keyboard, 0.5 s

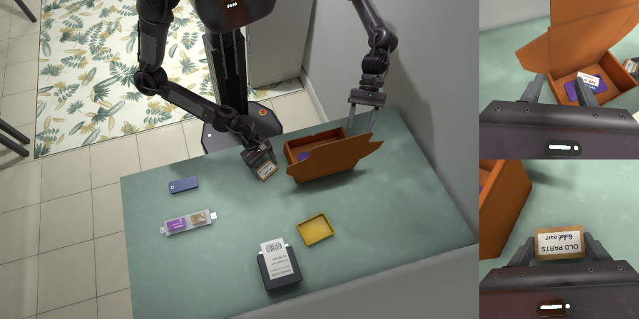R 41 1051 459, 38 82 -43, -75 0 -67, 82. L 362 890 543, -19 60 -78, -97 1 25, 54. Base. Camera 1070, -5 90 43, 100 6 0

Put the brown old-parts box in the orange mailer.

R> d3 r39 s1 x6
